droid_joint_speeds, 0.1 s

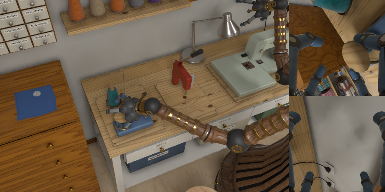R joints 28 4 28 139 3 -90 36, 424 -703 330, 50 -61 -61, -21 -77 60, 195, tips 0 -110 179, 109 0 179, 0 109 179, -109 0 179. L joints 20 29 -18 79 19 -58 37, 940 288 163, 75 -13 -65, -55 -67 -49, 96, tips 0 63 179, 54 0 177, 0 -53 177, -63 -3 179. Torso joints 449. Camera 456 1103 1358, 25 -61 -75, -93 -37 0

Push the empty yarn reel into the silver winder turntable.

[0.00, 0.00, 0.00, 0.00, 0.00, 0.00, 0.00, 0.00, 0.000, 0.000, 0.000, 0.000, 0.000, 0.000, 0.000, 0.000, 0.000, 0.000, 0.000, 0.000, -0.01, -0.01, 0.00, -0.03, 0.00, 0.04, 0.00, 0.59, 0.000, 0.000, 0.000, 0.000, 0.000, 0.000, 0.000, 0.000, 0.000, 0.000, 0.000, 0.000, 0.000]
